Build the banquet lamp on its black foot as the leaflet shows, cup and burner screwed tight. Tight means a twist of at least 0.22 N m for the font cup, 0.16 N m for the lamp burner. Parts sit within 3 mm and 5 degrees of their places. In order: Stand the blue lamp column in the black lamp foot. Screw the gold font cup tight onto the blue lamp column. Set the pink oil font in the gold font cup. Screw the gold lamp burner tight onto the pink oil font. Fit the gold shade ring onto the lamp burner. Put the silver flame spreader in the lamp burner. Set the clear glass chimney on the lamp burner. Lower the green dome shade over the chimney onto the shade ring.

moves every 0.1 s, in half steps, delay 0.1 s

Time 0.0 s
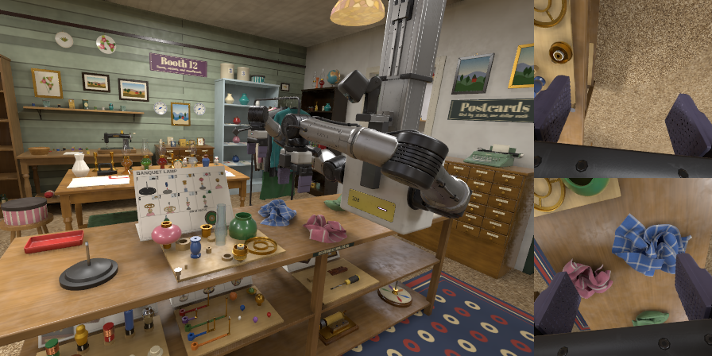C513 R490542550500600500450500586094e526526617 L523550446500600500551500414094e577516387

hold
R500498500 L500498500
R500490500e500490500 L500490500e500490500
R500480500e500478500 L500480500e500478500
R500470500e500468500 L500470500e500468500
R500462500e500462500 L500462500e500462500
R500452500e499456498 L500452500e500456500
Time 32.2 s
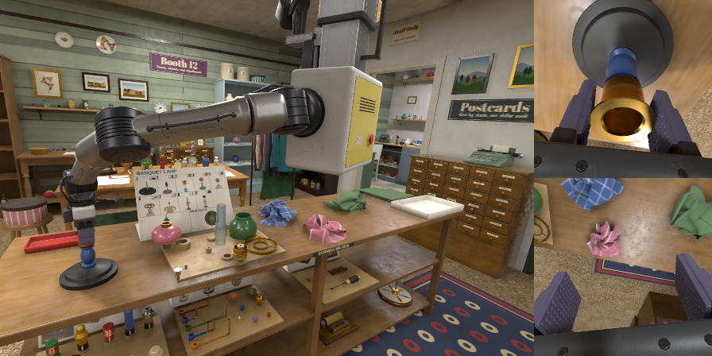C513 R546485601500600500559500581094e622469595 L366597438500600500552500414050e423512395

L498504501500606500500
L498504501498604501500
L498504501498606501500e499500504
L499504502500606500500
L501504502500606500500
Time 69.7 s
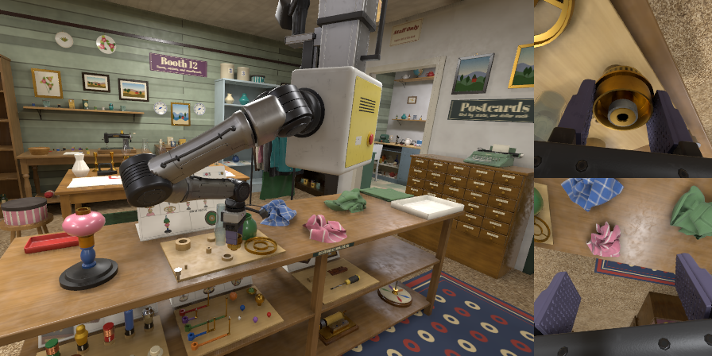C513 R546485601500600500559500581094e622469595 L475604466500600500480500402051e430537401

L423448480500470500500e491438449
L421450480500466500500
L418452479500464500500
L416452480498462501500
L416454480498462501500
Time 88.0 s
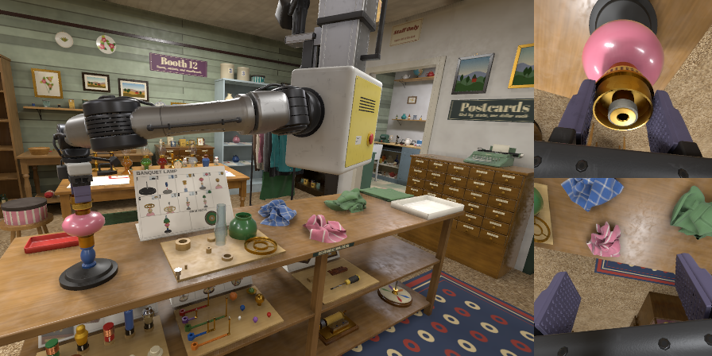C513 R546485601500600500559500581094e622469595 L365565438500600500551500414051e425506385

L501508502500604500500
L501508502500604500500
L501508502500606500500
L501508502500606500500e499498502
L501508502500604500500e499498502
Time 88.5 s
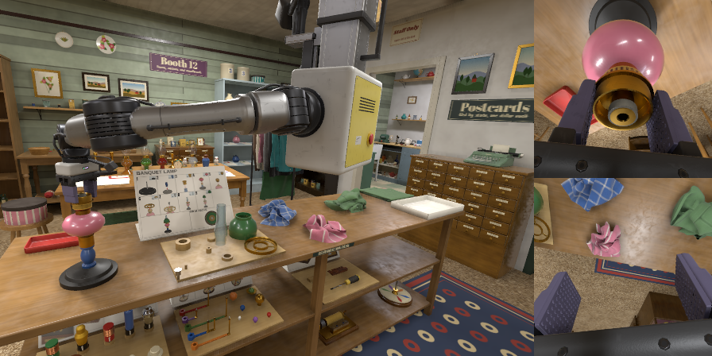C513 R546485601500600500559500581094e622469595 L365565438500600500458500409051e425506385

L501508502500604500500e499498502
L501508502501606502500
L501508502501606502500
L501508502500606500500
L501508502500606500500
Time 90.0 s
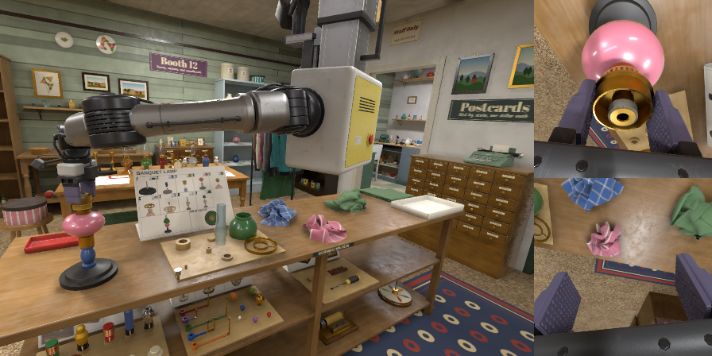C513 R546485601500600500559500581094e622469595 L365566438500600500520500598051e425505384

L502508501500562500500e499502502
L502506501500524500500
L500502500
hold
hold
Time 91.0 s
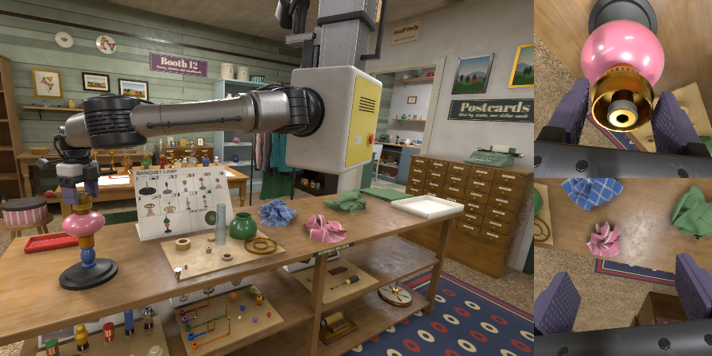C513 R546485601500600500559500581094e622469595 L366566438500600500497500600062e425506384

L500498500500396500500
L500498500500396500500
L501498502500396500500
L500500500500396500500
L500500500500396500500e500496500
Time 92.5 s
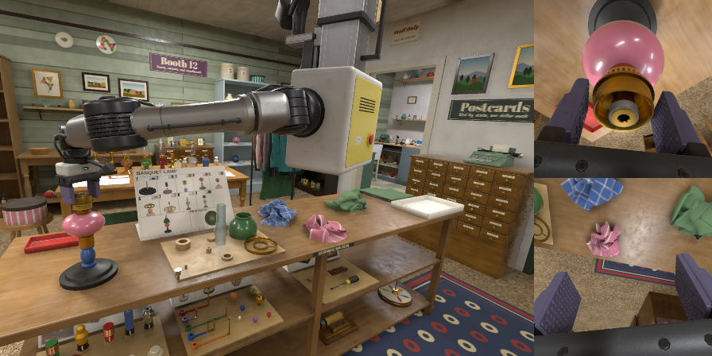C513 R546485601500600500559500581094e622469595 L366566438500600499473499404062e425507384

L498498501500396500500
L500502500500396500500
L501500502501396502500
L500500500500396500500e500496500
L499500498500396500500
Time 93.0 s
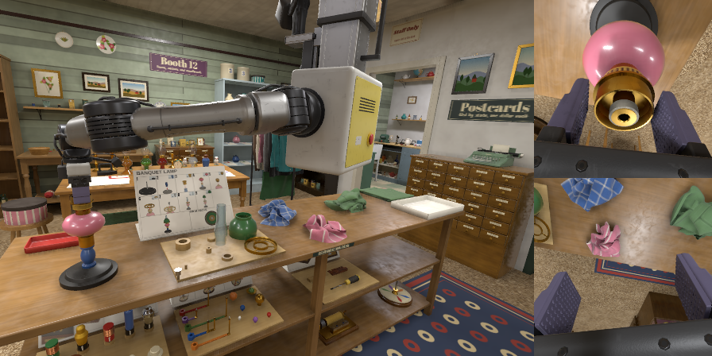C513 R546485601500600500559500581094e622469595 L365566439500600500565500424062e425507384

L500500500500394500500
L502500499500400500479
L500500500500430500500
L500500500500462500500
L500500500500484500500
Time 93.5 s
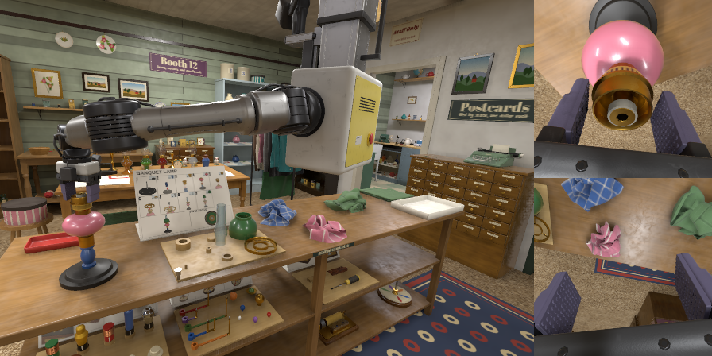C513 R546485601500600500559500581094e622469595 L365566438500600500600500495060e426507384

hold
hold
hold
hold
L500504500500516500500
L500506500500536500500
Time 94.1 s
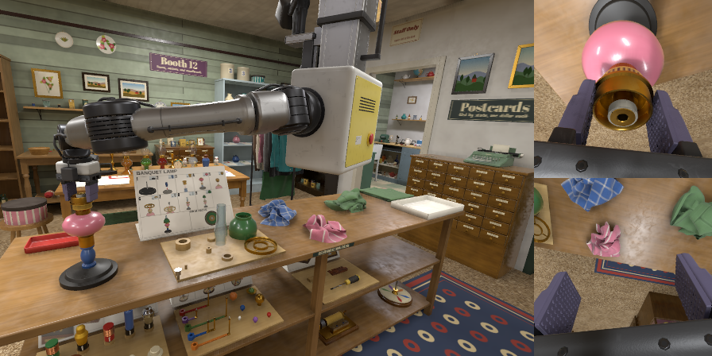C513 R546485601500600500559500581094e622469595 L365566438500600500600500495051e426507384

L500508500500564500500e500496500
L500508500500588500500e500494500
L500508500500598500500e500496500
L500508500500600500500
L500508500500602500500
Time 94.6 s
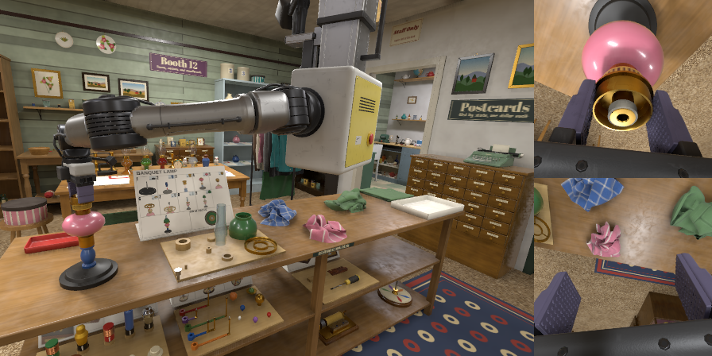C513 R546485601500600500559500581094e622469595 L365566438500600500568499427051e425506385

L500508500501604502500
L501508502501604502500
L499508502500602500500
L499508502500602500500e497498505
L501508502500602500500e500494500
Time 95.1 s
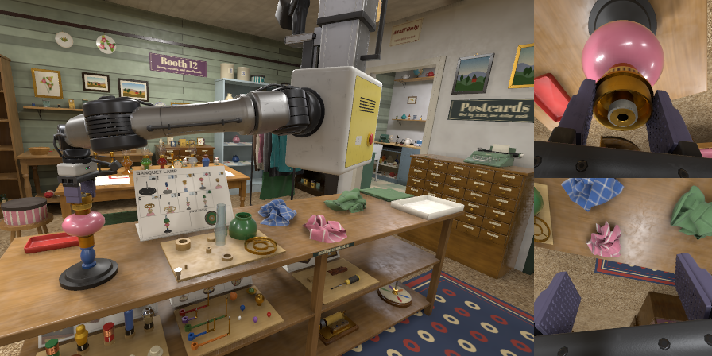C513 R546485601500600500559500581094e622469595 L365566438500600499480500402051e425506385

L501508502500602500500
L501508502500602500500
L501508502500602500500
L501508502500602500500
L501508502500602500500
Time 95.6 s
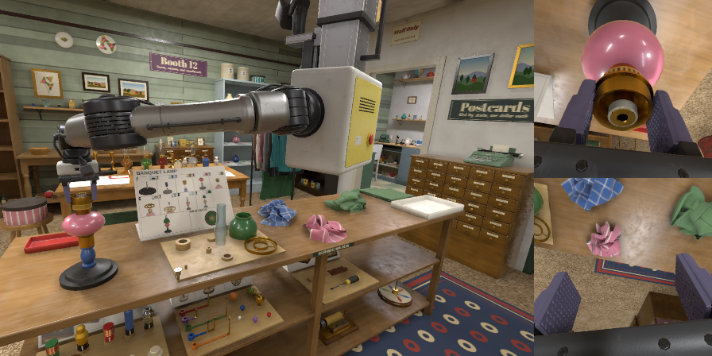C513 R546485601500600500559500581094e622469595 L365566438500600500409500458051e425506385

L501508502500602500500e499496502
L502508501500602500500e500494500
L502508501500604500500e500498500
L502508501500602500500e500502500
L502508501500598500500e500502500
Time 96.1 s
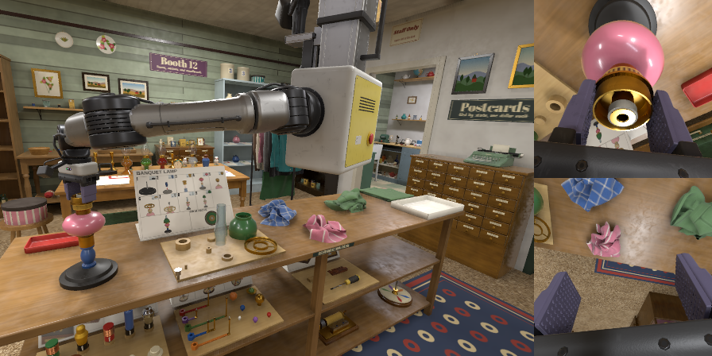C513 R546485601500600500559500581094e622469595 L365566438500600500413500549051e425505385

L502514501500576500500e502504499
L502522501500554500500e501506502
L503528503500544500500
L503534503500542500500
L503538503500542500500
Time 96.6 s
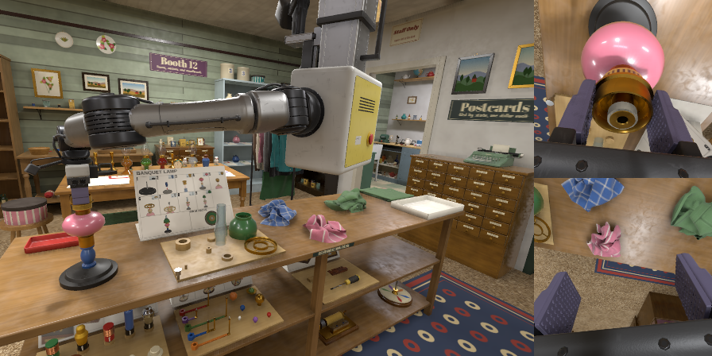C513 R546485601500600500559500581094e622469595 L365567438500600500450500586051e425506385

L505542503500542500500
L505542503501542502500
L507542502501542502500
L505542503501544502500
L505542503500544500500
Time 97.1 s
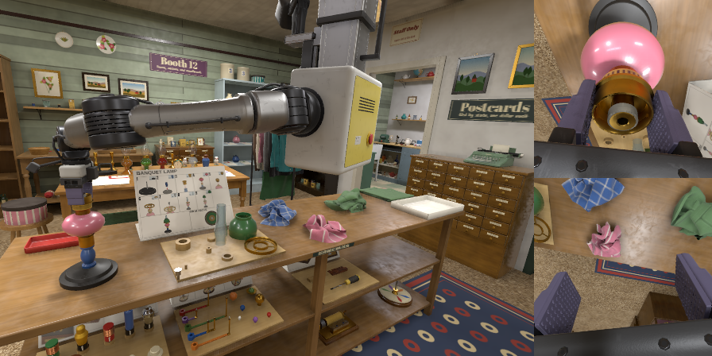C513 R546485601500600500559500581094e622469595 L365567438500600500484500599051e425506385

L505542503500542500500
L507542502501542502500
L507542502501536502500
L507542502501530502500
L505542503500522500500
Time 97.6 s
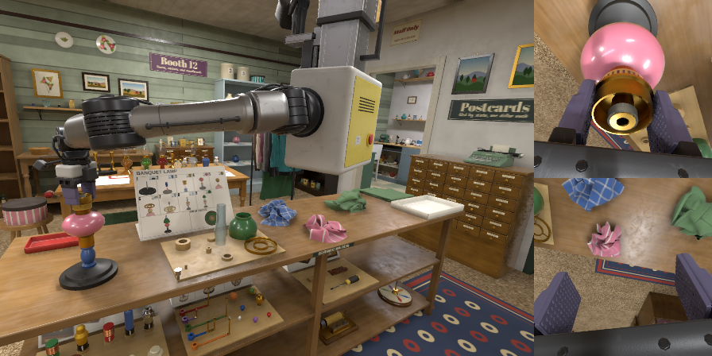C513 R546485601500600500559500581094e622469595 L365567438500600500516500599051e425506385

L505542503500516500500e500508506
Le501508504
L507542502501506502500
hold
hold
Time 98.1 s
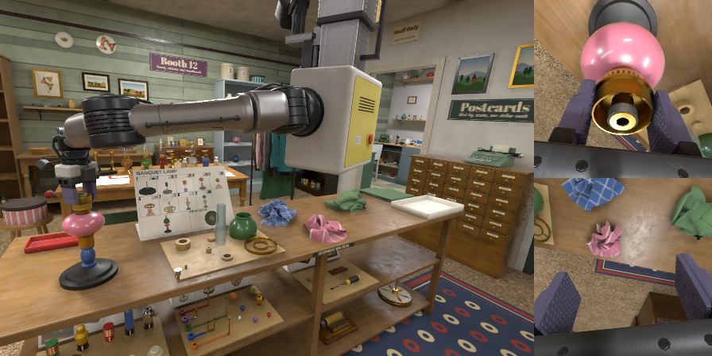C513 R546485601500600500559500581094e622469595 L365567438500600500522500598051e425506385

L507532502
L507524502
L504514501
L504504501500502500514
hold
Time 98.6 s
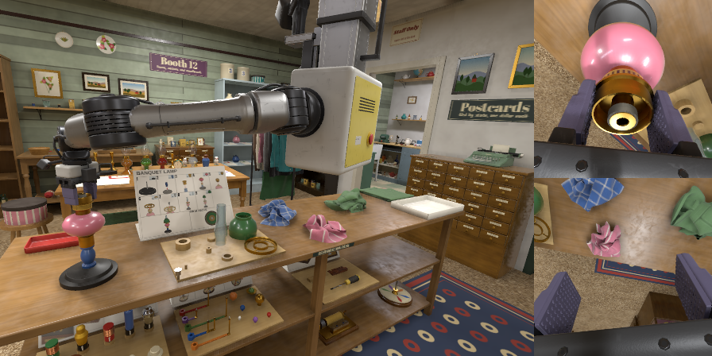C513 R546485601500600500559500581094e622469595 L365567438499600500523500597051e425506384

L502502501
hold
hold
L500502500
hold
hold
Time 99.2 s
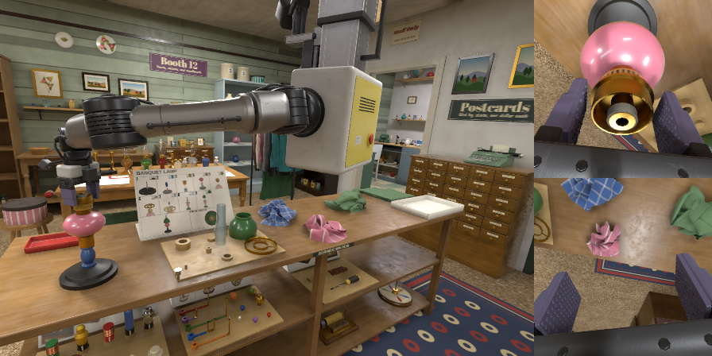C513 R546485601500600500559500581094e622469595 L366567438500600500523500597065e425506384

L500484500
L500466500500500500509
L506450500
L518446499
L547460496
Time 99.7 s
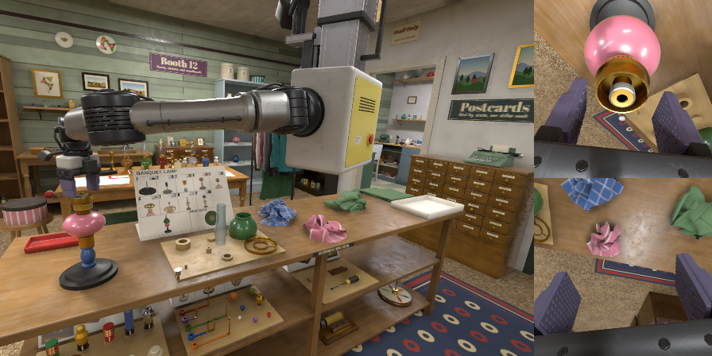C513 R546485601500600500559500581094e622469595 L367559438500600500523500597069e426503383

L576480496499498498500
L596504498e529490445
L602518500500496500500e528492449
L606528503500496500500
L606534505499494498500
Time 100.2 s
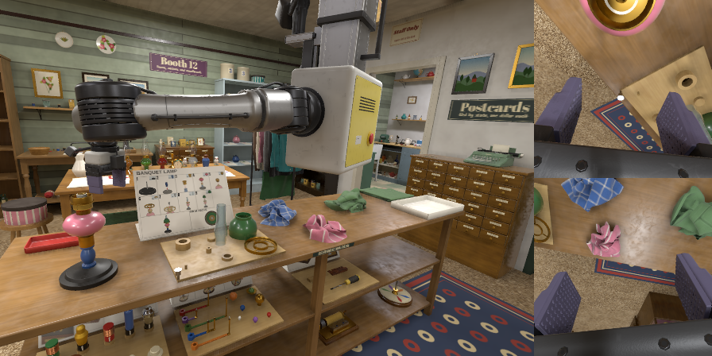C513 R546485601500600500559500581094e622469595 L392558438499600500521501598074e433500368

L603538508501494498500
L602542511501494498500
L603544515499494498500
L600544520500494500500
L599544522500494500500
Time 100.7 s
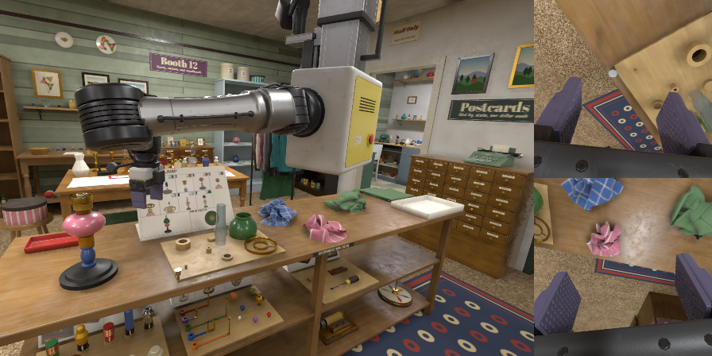C513 R546485601500600500559500581094e622469595 L419569442499600500515500599074e437503364

L597544523
L595546530501496498500
L592546535501494498500e480532537
L591546539500494500500e475538554
L590544542500494500500
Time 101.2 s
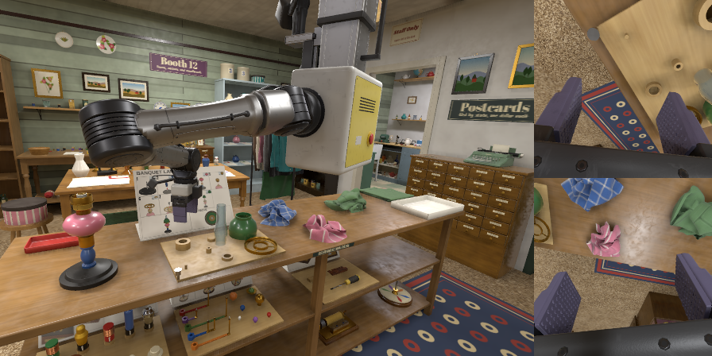C513 R546485601500600500559500581094e622469595 L445581450500600500510500599074e432511373

L589546546500494500500
L586546549500494500500
L583544554500494500500
L581544555500494500500
L578546558500494500500
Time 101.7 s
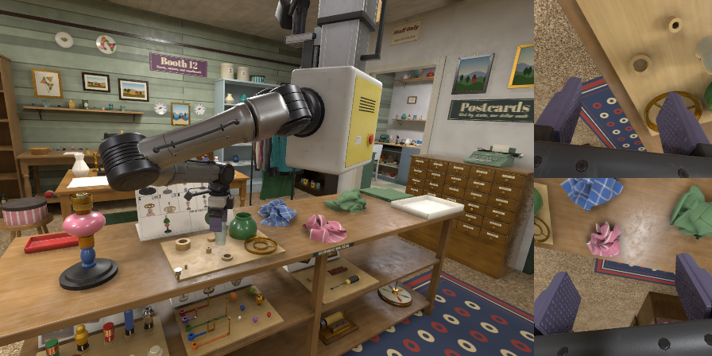C513 R546485601500600500559500581094e622469595 L468593463499600500504500600074e429530394

L577546560501496498500
L576546563502496499500
L574546563500494500500
L573546568500494500500
L569546569500496500500
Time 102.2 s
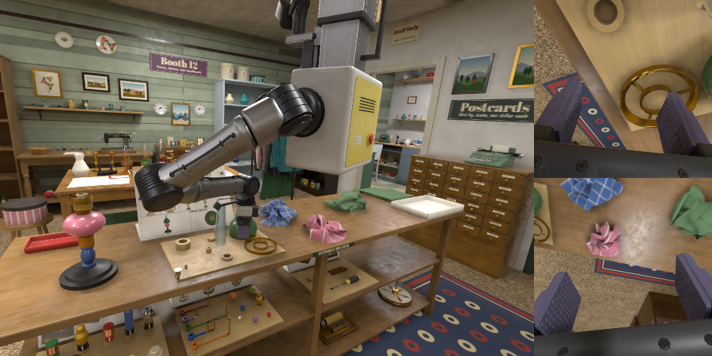C513 R546485601500600500559500581094e622469595 L488606480500600500499500600074e436549419

L564546564e542546581
L552546555500498500500
L538538541
L522528525502498499500
L509516510
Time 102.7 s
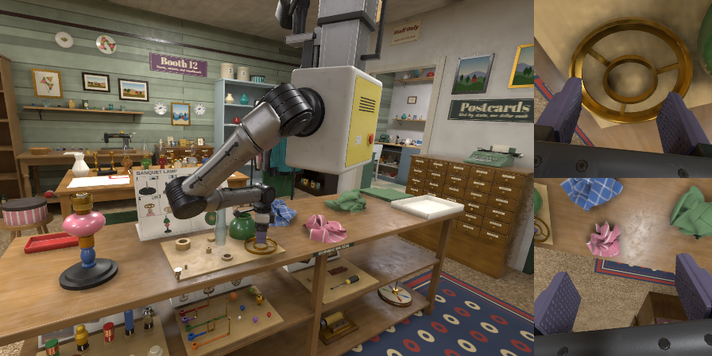C513 R546485601500600500559500581094e622469595 L501617494500600500497500600074e445559435

hold
L498500501
hold
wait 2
L501516504
L500530506500500500476
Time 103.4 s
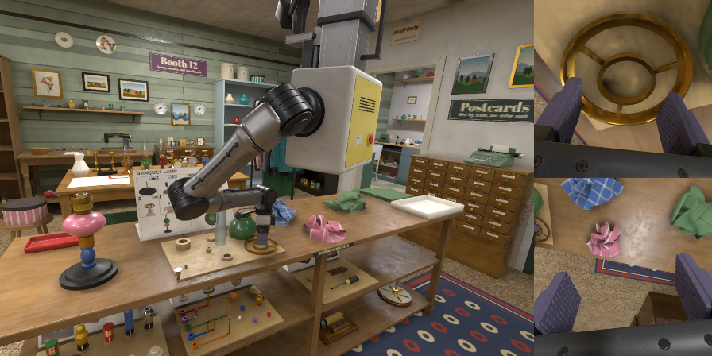C513 R546485601500600500559500581094e622469595 L501618494500600500497500600074e446560435

L501534504
L500530500
L502518499
hold
hold
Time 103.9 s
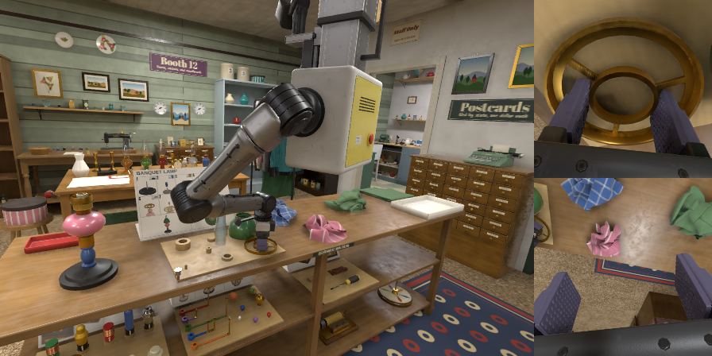C513 R546485601500600500559500581094e622469595 L501625495500600500497500600061e448561435

L500502500
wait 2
L500484500
L500462500
L500432500
L498410501
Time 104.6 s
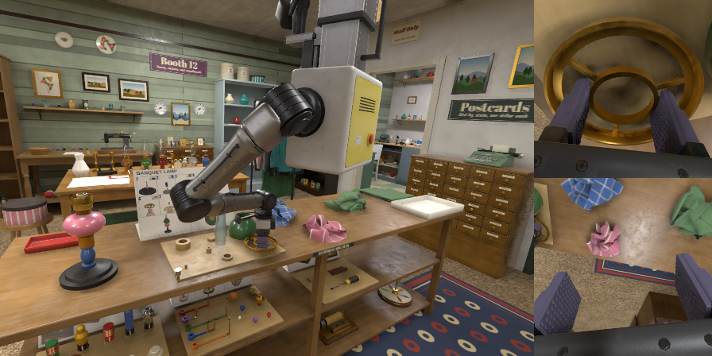C513 R546485601500600500559500581094e622469595 L501619495500600500497500600060e446559436

L491398499
L484396495
L466400485
L449408478
L433416472
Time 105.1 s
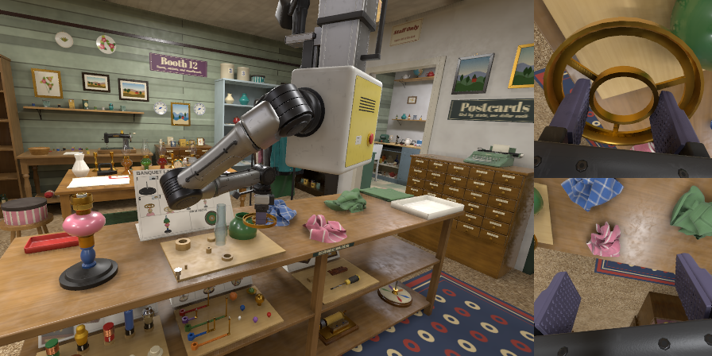C513 R546485601500600500559500581094e622469595 L496592493500600501497499600060e436548434

L424426469
L419434466
L416442465
L412448464
L409454463
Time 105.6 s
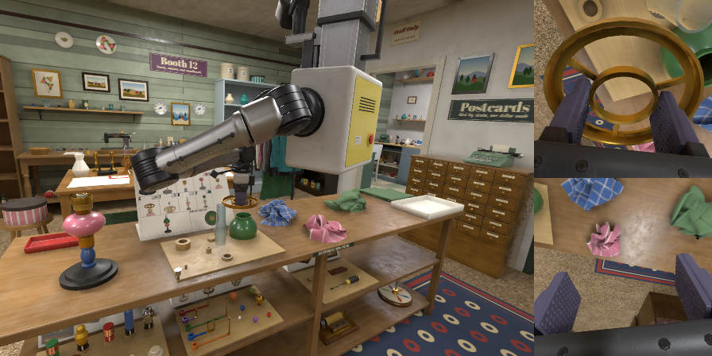C513 R546485601500600500559500581094e622469595 L475574484500600500497500600060e425531416

L406458460
L404462460498502501500
L402466461
L402470461
L404474458
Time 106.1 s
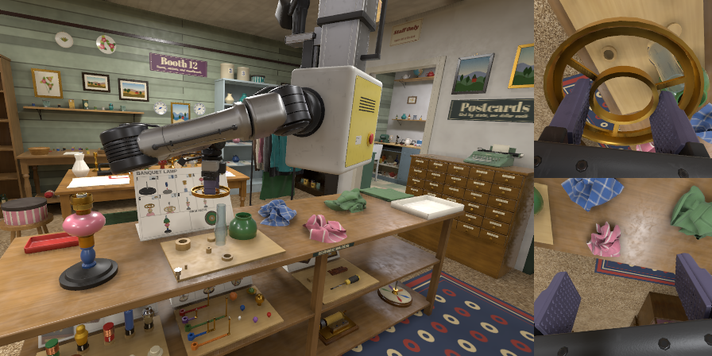C513 R546485601500600500559500581094e622469595 L449563473500600500498500600060e424517393

L402476459
L400480460
L400480460
L399482458
L399484458
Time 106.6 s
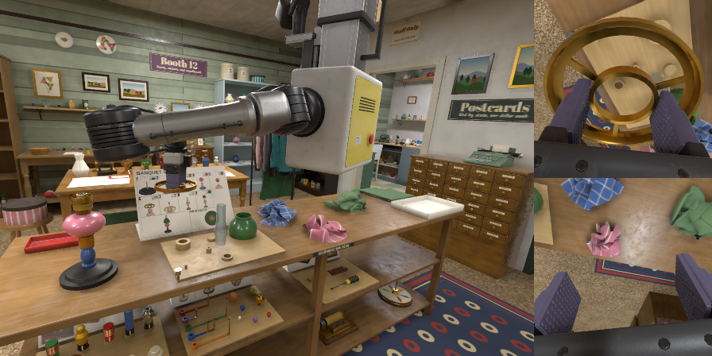C513 R546485601500600500559500581094e622469595 L425558463500600499498501600060e427510382

L399486458
L399488458501502502500
L400490460e501482491
L400492460e498488501
L399492458e496496507
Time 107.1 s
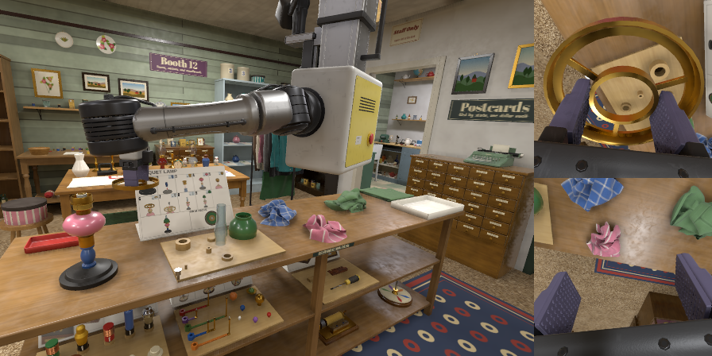C513 R546485601500600500559500581094e622469595 L395554450500600500499500600060e429505376

L401498457e492500515
L405502462e488500522
L414506466e485500527
L436510476
L462514484
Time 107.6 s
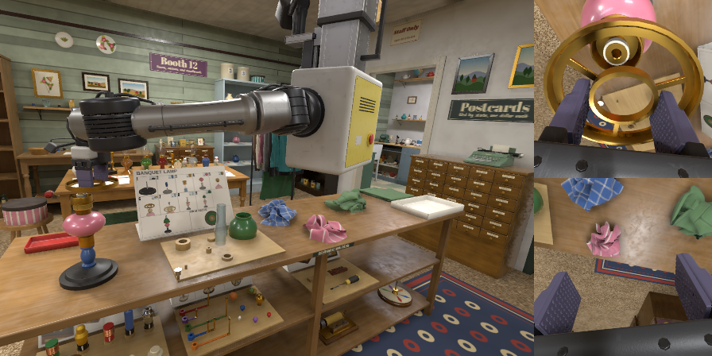C513 R546485601500600500559500581094e622469595 L370554440500600500499500600060e426505382

L484510495
L496504499
hold
hold
L500514500
